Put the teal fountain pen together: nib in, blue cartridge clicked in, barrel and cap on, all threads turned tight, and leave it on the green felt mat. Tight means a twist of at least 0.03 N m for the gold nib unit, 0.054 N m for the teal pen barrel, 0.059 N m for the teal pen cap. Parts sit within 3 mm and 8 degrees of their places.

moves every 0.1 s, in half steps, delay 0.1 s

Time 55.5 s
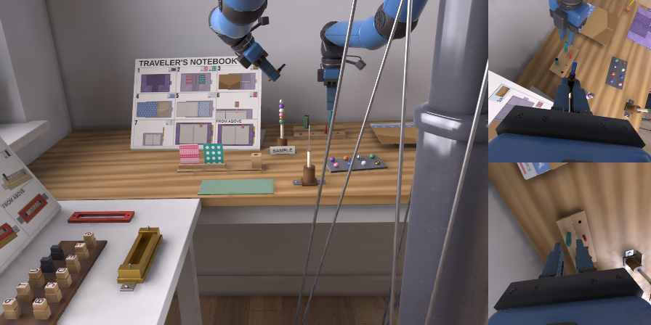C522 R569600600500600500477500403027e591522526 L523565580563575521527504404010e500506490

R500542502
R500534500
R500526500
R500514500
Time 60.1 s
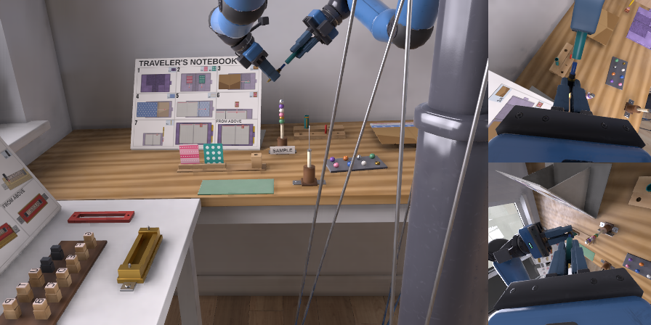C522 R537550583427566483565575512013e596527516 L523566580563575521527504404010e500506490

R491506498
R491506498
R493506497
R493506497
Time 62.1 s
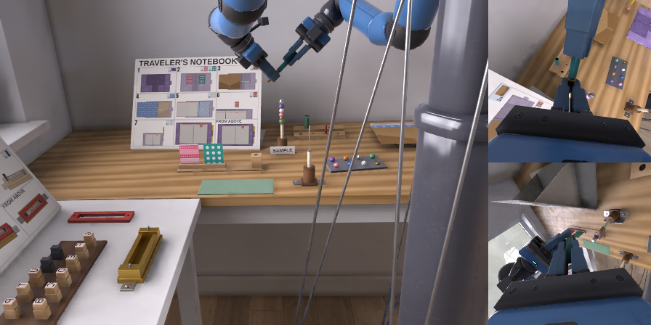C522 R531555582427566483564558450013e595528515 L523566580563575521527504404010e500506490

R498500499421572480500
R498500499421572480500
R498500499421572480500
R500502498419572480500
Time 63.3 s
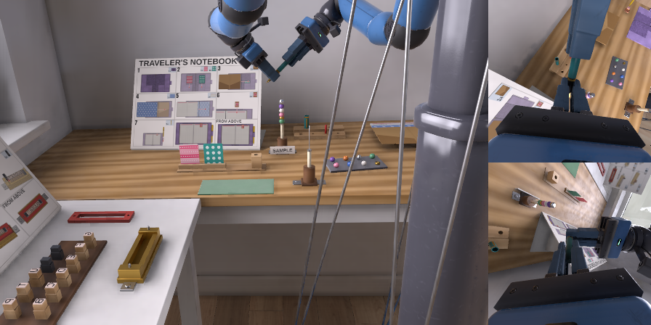C522 R531555582427566482437425478013e594527515 L523566580563575521527504404010e500506490

R498500499421574480500
R498500499422574482500
R498500500422572482500
R498500500422572482500
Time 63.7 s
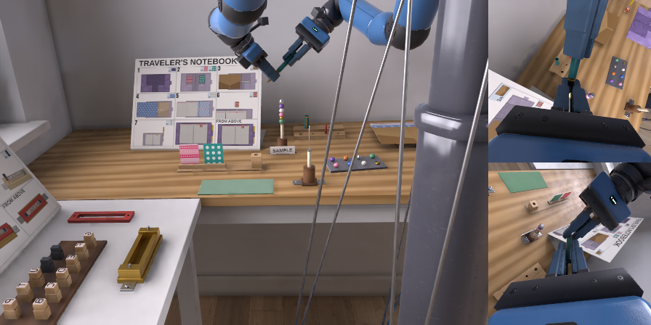C522 R531555581427566482437446556013e594527515 L523566580563575521527504404010e500506490

R498500500421574480500
R498500500421574480500
R498500500422572482500
R498500500422572482500
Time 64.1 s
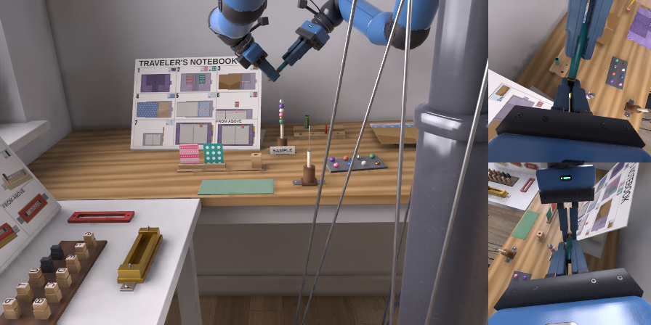C522 R531555582427566482485509598013e594527515 L523566580563575521527504404010e500506490

R498500500421574480500
R500500500421572480500
R500502500422572482500
R498502500428568482510
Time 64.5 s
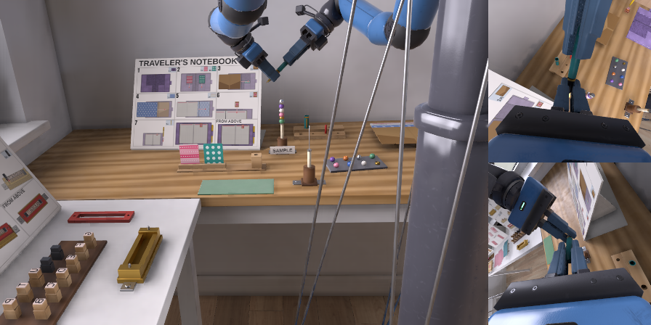C522 R531555582427566483533557575013e595527515 L523566580563575521527504404010e500506490

R498500500456542488508 L502498500500500500500
hold
hold
R500500498
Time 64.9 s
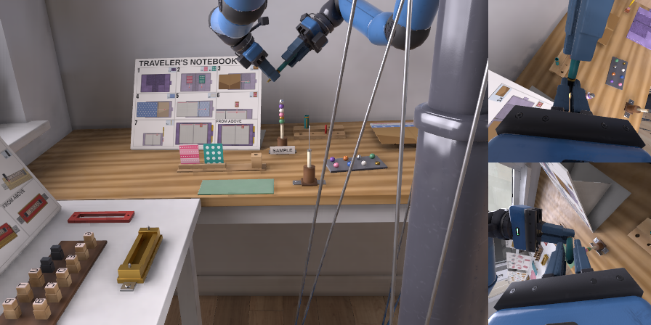C522 R531555582427566483548568555021e594527515 L523566580563575521527504404010e500506490

R501500498500500500500
R500500500504496501500
R500498500532470507500
R500498500565442515500
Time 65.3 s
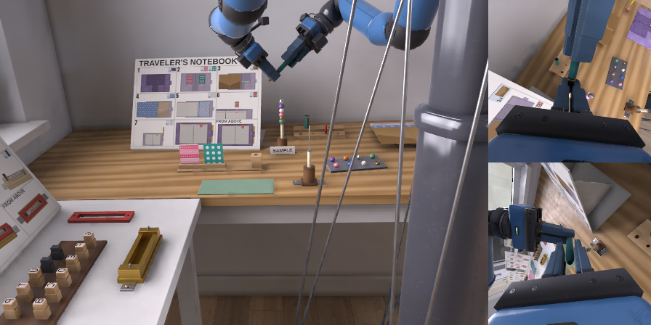C522 R531555582427566483535558574021e594527515 L523566580563575521527504404010e500506490

R502498500576430519500
R502498500578428518500
R500498500578428518500
R500500498578428518500
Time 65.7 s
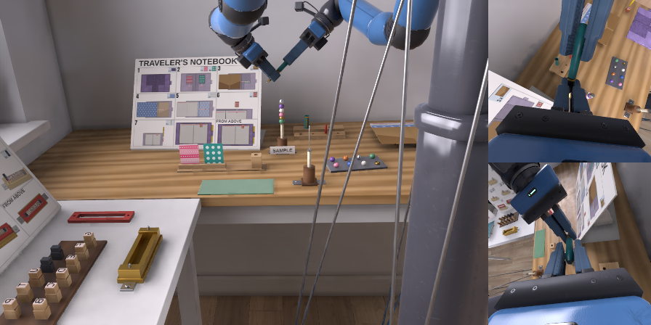C522 R531555582427566483487512599021e594527515 L523566580563575521527504404010e500506490

R501500498578428518500
R502500500578428518500
R500498500578428518500
R500498500579428520500
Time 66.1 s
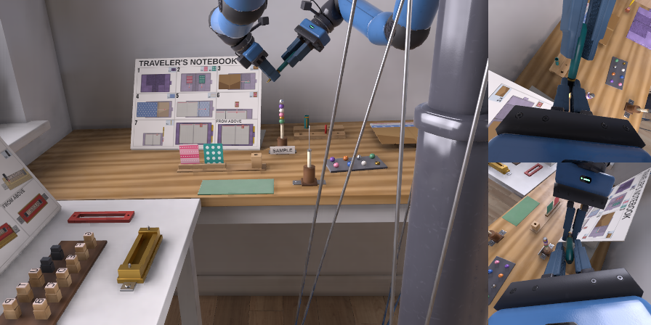C522 R531555582427566483438447558021e594527515 L523566580563575521527504404010e500506490

R500500500579428520500
R502500500578430518500
R502498500578430518500
R500498500578428518500
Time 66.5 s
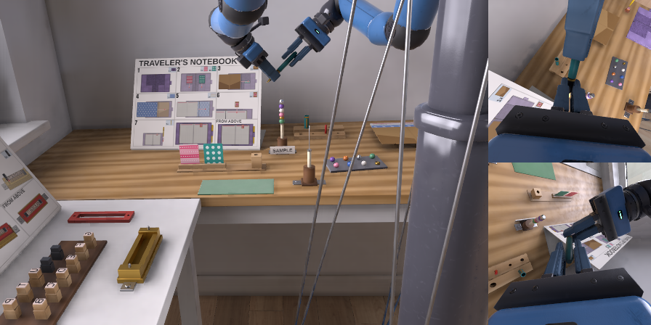C522 R531555582427566483434425491021e595528515 L523566580563575521527504404010e500506490

R500500498578428518500
R500500498578428518500
R500500500578428518500
R500500500578428518500
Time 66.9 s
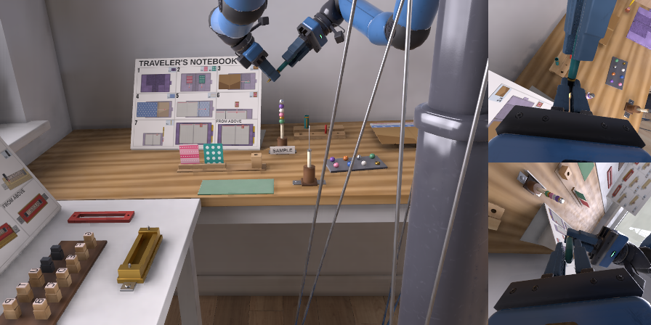C522 R531555582427566483477452415021e594527515 L523566580563575521527504404010e500506490

R500500500578428518500
R500498500578428518500
R500498500579428520500
R500498500579430520500
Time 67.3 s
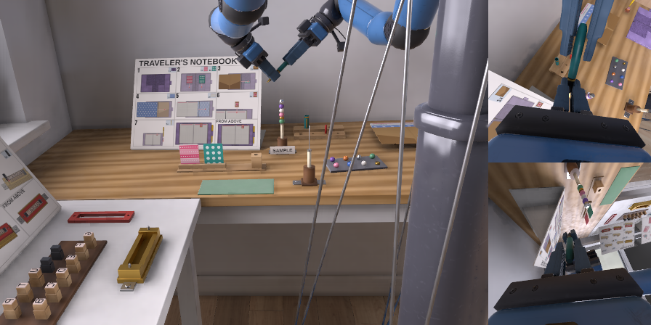C522 R531555582427566482532511406021e594527516 L523566580563575521527504404010e500506490

R502500500578430518500
R501500498580428518500
R500500498578428518500
R500500500578428518500
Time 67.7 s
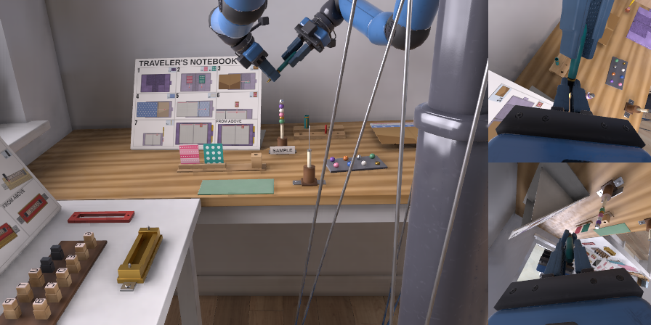C522 R531555582427567483564557449021e594527515 L523566580563575521527504404010e500506490

R500498500579428520500
R500498500574434519479
R500500500544460510500
R500500498515486503500
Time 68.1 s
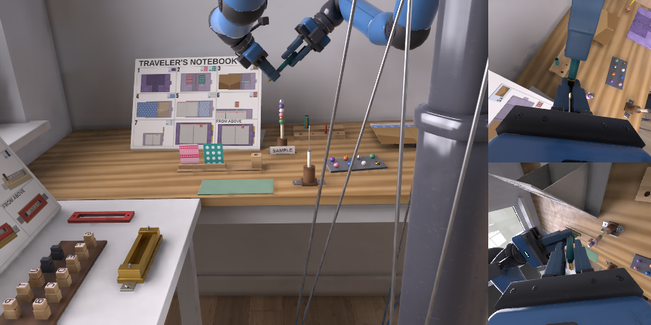C522 R531555582427566483565575515021e594527515 L523566580563575521527504404010e500506490

hold
hold
hold
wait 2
R500500500465530492500
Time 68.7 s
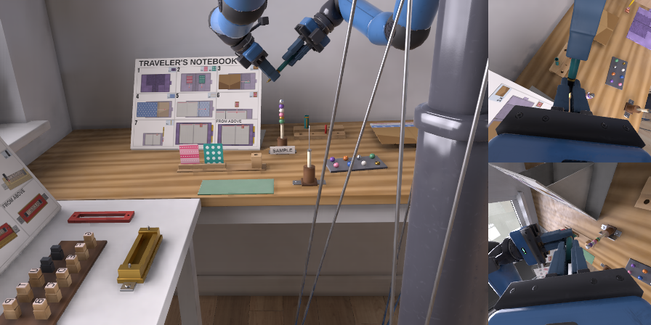C522 R531555582427566483566575510013e594527515 L523566580563575521527504404010e500506490

R500500500432562483500
R500498500424572481500
R500498500424572481500
R500498500422572482500
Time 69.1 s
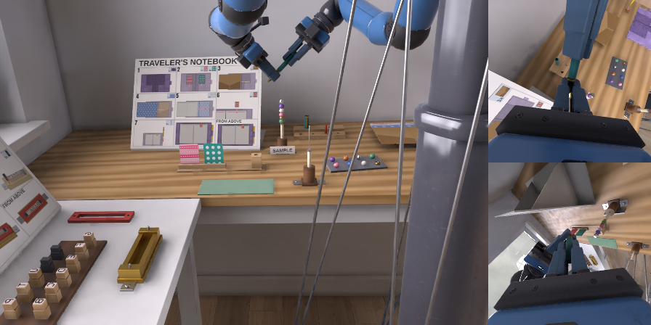C522 R531555582427567483562554443013e594527515 L523566580563575521527504404010e500506490

R500500500422572482500
R500500500422572482500
R500498500422572482500
R500498500422572482500
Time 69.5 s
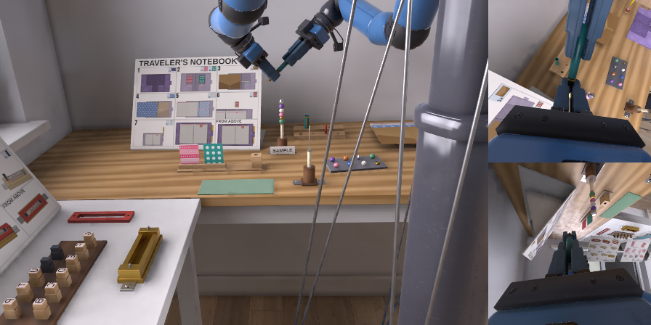C522 R531555582427566483514490402013e594527515 L523565580563575521527504404010e500506490

R500498500422572482500
R500500500422572482500
R500500500422572482500
R500498500422572482500
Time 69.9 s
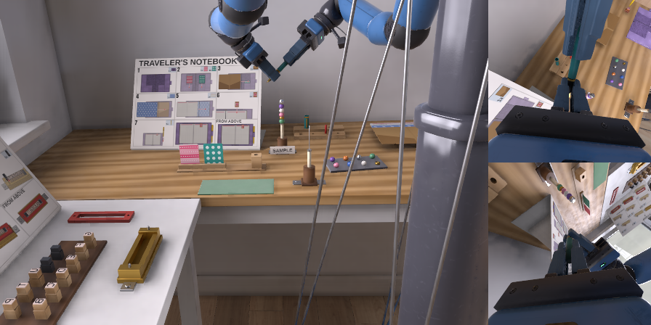C522 R531555582427566482460438432013e594527515 L523566580563575521527504404010e500506490

R500498500422572482500
R500498500422572482500
R500498500422574482500
R500498500422572482500
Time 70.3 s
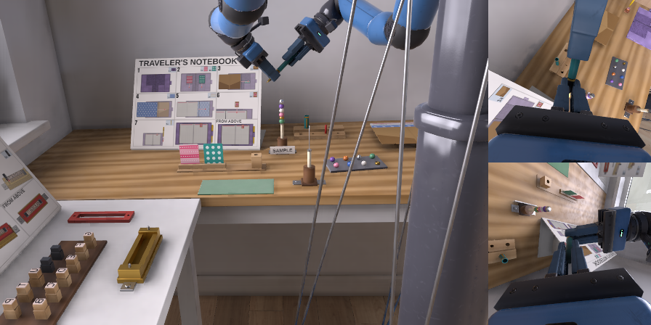C522 R531555582427566483433426498013e594527515 L523566580563575521527504404010e500506490

R500500500422572482500
R500500500422572482500
R502498500424572481500
R502498500423572479500
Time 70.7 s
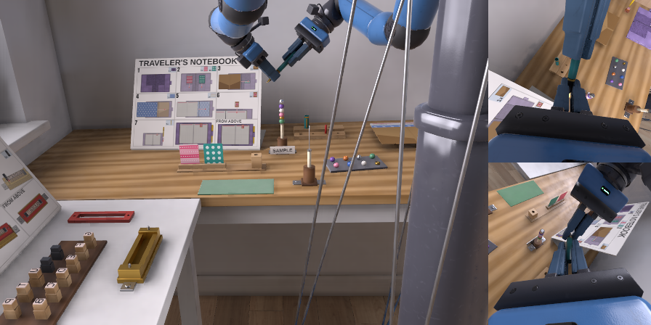C522 R531555582427566483444457571013e594527515 L523566580563575521527504404010e500506490

R500500500422572482500
R500500500422572482500
R500498500421572480500
R500498500421572480500
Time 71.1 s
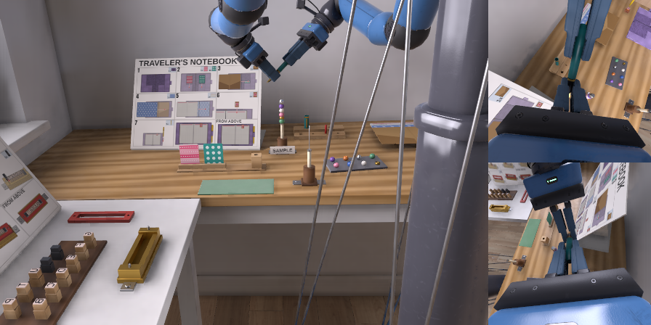C522 R531555582427566483499525597013e594527515 L523566580563575521527504404010e500506490

R502498500422572482500
R502500500422572482500
R502498500428568482510
R502498500456542488508
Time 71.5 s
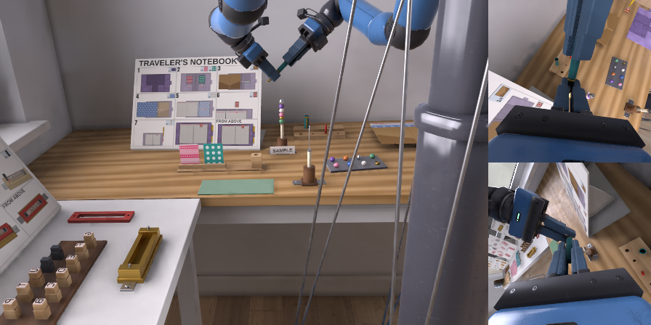C522 R531555582427566483544564563013e595528515 L523566580563575521527504404010e500506490

R500498500485514495500
hold
hold
hold
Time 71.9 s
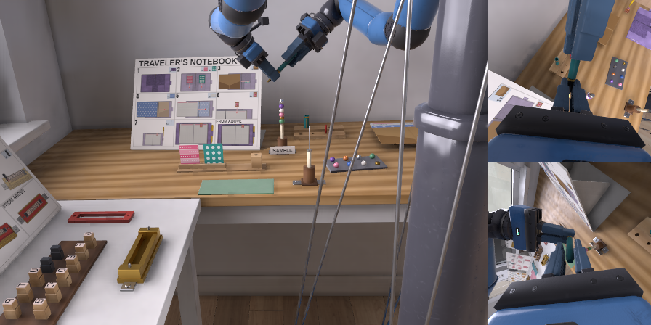C522 R531555582427566483549568555021e594527515 L523566580563575521527504404010e500506490

R502500500506494501500
R501500498533468509500
R500500498563442516500
R500500500576430519500
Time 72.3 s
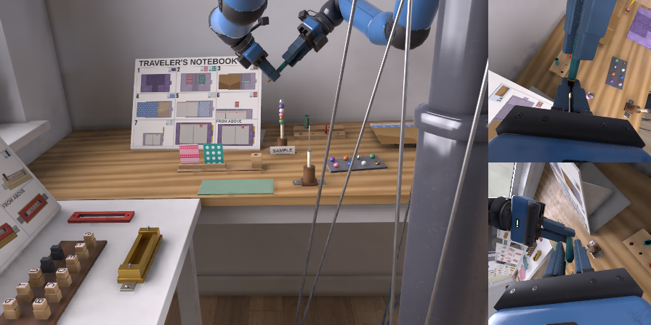C522 R531555582427566483523547585021e594527515 L523566580563575521527504404010e500506490

R500500500578428518500
R500498500578428518500
R500498498579428520500
R500500500579428520500
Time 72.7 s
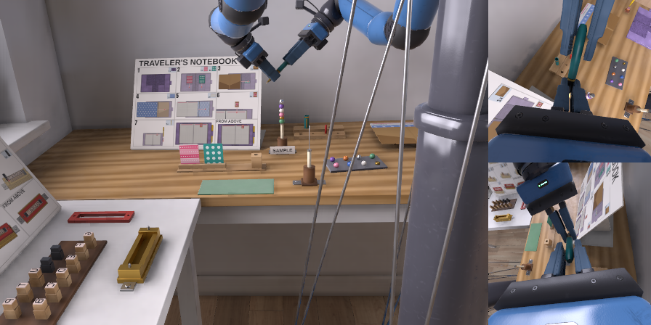C522 R531555582427566483473496596021e594527515 L523566580563575521527504404010e500506490

R500500500578430518500
R500498500578428518500
R500500498578428518500
R500500500578428518500
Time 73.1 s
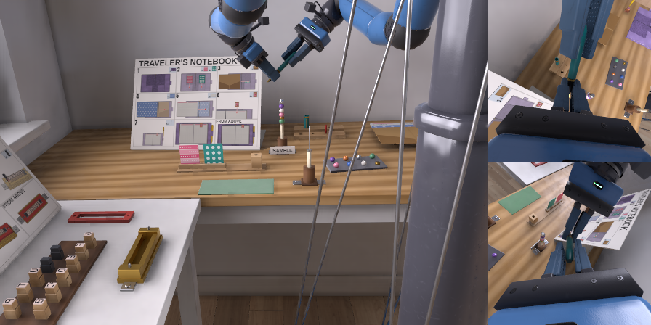C522 R531555582427566483433438541021e594527515 L523566580563575521527504404010e500506490

R500500500578428518500
R500498500579428520500
R501498498579428520500
R501500498578428518500
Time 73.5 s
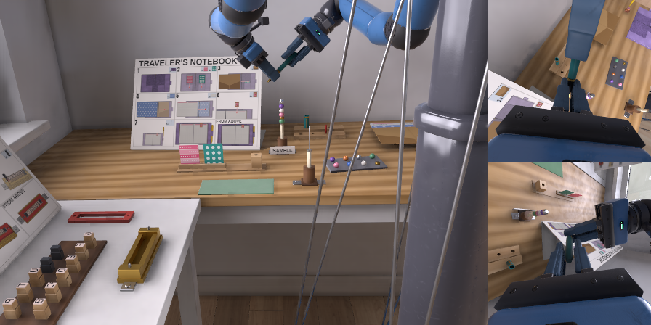C522 R531555582427566483440426470021e595527515 L523566580563575521527504404010e500506490

R500500500578428518500
R500500500578428518500
R500500500578430518500
R500498500578430518500
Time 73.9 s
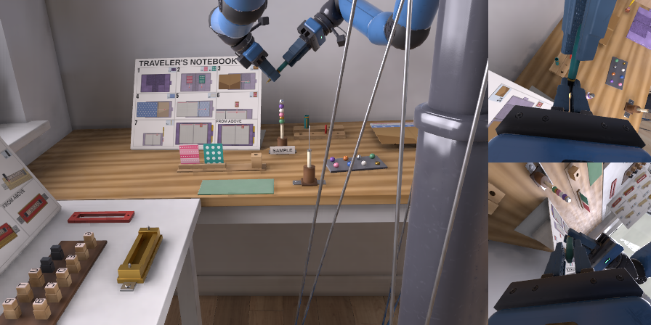C522 R531555582427566483490465407021e594527515 L523566580563575521527504404010e500506490

R500498500581428520500
R500500498581428520500
R500500498578428518500
R500498500578428518500
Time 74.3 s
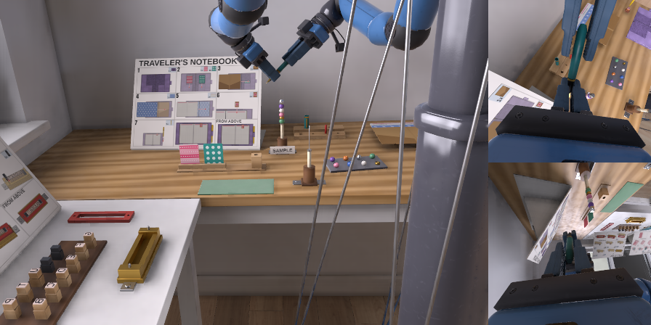C522 R531555582427566483538518409021e594528515 L523566580563575521527504404010e500506490

R500498500578428518500
R500500500578428518500
R500500500578428518500
R502500500579428520500
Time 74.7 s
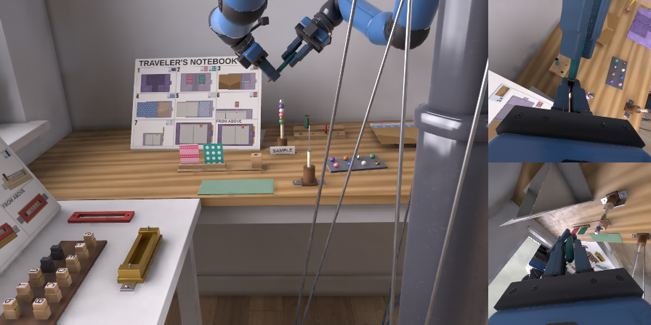C522 R531555582427566482569569478021e594527516 L523566580563575521527504404010e500506490

R502498500574434519500
R500500498545460510500
R500500498515486503500
hold
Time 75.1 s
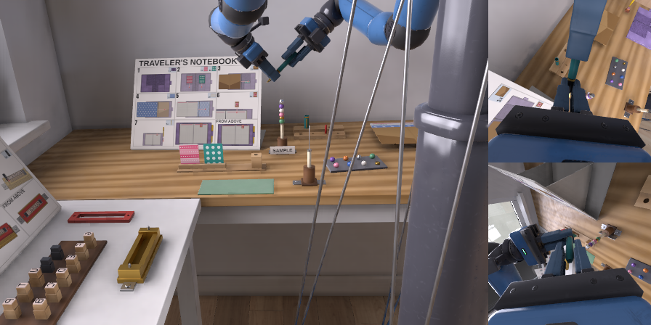C522 R531555582427566483565575515021e594527515 L523566580563575521527504404010e500506490

R500498500500502500479
hold
hold
hold
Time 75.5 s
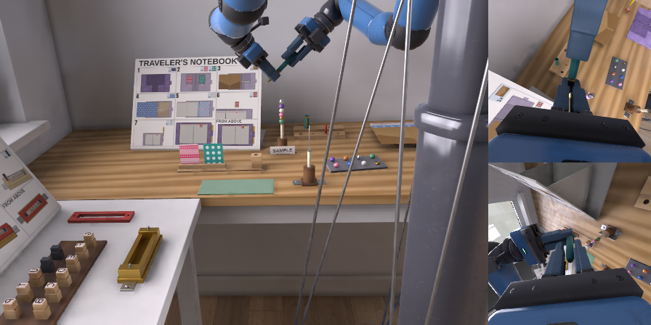C522 R531555582427567483565575515013e594528515 L523566580563575521527504404010e500506490

hold
R500500500
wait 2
R500500500465530492500
R500500500433560485500
